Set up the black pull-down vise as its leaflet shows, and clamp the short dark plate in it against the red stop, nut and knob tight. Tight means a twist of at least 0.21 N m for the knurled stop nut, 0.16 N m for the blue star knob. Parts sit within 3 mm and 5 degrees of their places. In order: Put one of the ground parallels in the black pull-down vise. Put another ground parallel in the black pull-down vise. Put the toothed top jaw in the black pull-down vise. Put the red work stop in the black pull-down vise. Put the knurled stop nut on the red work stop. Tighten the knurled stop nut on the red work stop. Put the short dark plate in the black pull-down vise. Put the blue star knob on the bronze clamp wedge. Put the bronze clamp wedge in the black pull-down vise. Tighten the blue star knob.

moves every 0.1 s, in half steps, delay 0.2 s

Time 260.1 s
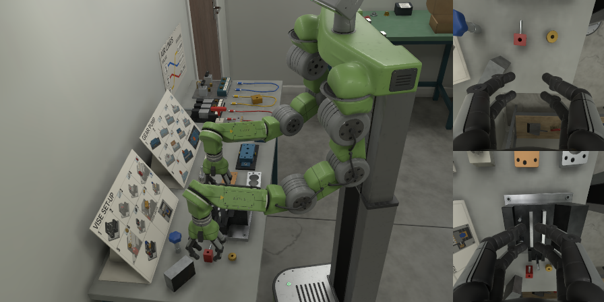C537 R467769550500600500599500486012t518489646i518518647m482517647r482490647e535716580 L466771469500600500599500486044t518530647i518470647m482470647r482530647e540724485

R436498588
R462500601
R484500610
R502500613
R515500611e518494532 Le496502499
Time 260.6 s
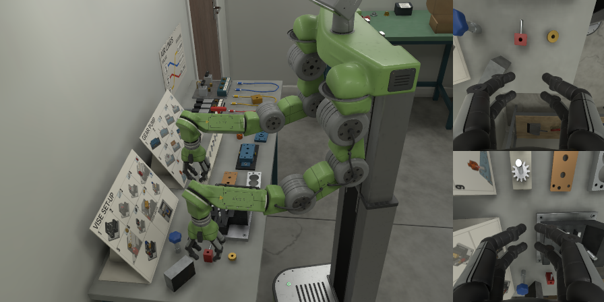C537 R450768568501600500599499486012t518489646i518518647m482518647r482490647e525714583 L466771469500600500599500486044t518530647i518470647m482470647r482530647e540724485

R526500610
R533500608
R537500607
R537498607
R537500607
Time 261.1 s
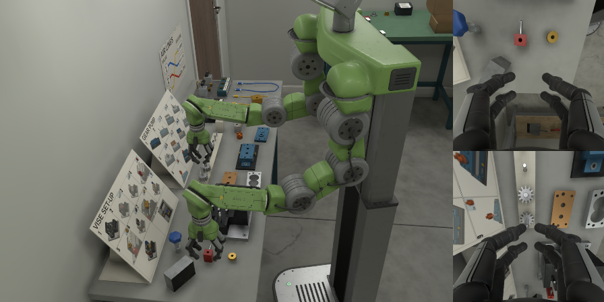C537 R453769596500600499599500486012t518489646i518518647m482518647r482490647e530714591 L466771470500600500599500486044t518530647i518470647m482470647r482530647e540725485

R537500607
R538500605e507504527
R538498605500500500500
R538500605
R537498607
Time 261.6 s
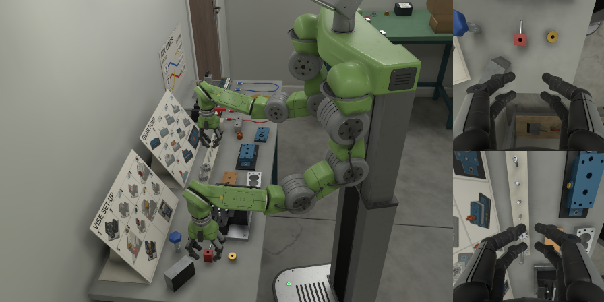C537 R463769627500600499599500486012t518489646i518518647m482518647r482490647e535714600 L466771470500600500599500486044t518530647i518470647m482470647r482530647e540725485

R537500607
R538498605
R538500605
R538500605
R538498605
